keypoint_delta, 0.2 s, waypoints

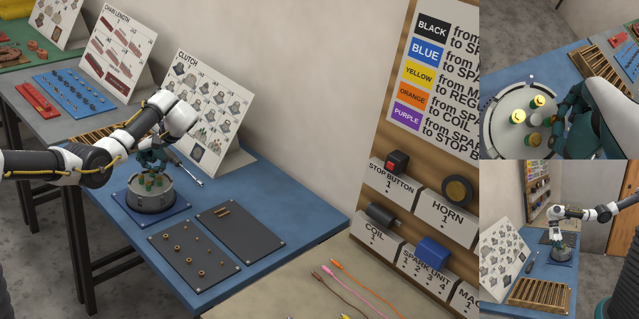R -192 898 1224, 6 100 -3, -89 7 44, 0, tips 18 34 106, 19 56 107, 7 43 71, -10 40 63, -21 39 56. Base. Camera 1852, 4 57 82, 100 -7 0

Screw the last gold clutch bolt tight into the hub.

R503500501490500492504500496t500506497i500497499m500500498r500500498l500501499 B500500500
